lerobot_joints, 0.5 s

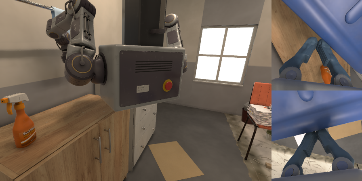R joints 153 20 37 103 43 -50 -76, 396 -154 1077, 6 12 -99, 92 -40 0, 0. L joints 151 -14 -29 96 -65 -46 -50, 406 186 1077, 4 -26 -97, -99 -13 -1, 0. Torso joints 462. Base. Camera -457 304 1204, 82 -50 -28, -51 -86 3
{"right_j1.pos": 153.1, "right_j2.pos": 19.6, "right_j3.pos": 37.0, "right_j4.pos": 102.7, "right_j5.pos": 42.6, "right_j6.pos": -49.7, "right_j7.pos": -76.1, "right_grip.pos": 0, "left_j1.pos": 151.4, "left_j2.pos": -13.6, "left_j3.pos": -29.2, "left_j4.pos": 96.3, "left_j5.pos": -64.7, "left_j6.pos": -45.6, "left_j7.pos": -49.7, "left_grip.pos": 0, "t1.pos": 462.4, "forward.pos": 0.0, "left.pos": 0.0, "turn_left.pos": 0.0}

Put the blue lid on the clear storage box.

{"right_j1.pos": 168.6, "right_j2.pos": 10.6, "right_j3.pos": 23.3, "right_j4.pos": 85.7, "right_j5.pos": 46.0, "right_j6.pos": -79.1, "right_j7.pos": -94.5, "right_grip.pos": 0, "left_j1.pos": 165.8, "left_j2.pos": -0.1, "left_j3.pos": -7.0, "left_j4.pos": 82.0, "left_j5.pos": -69.6, "left_j6.pos": -70.7, "left_j7.pos": -18.6, "left_grip.pos": 0, "t1.pos": 462.6, "forward.pos": 0.1, "left.pos": -0.1, "turn_left.pos": 0.0}
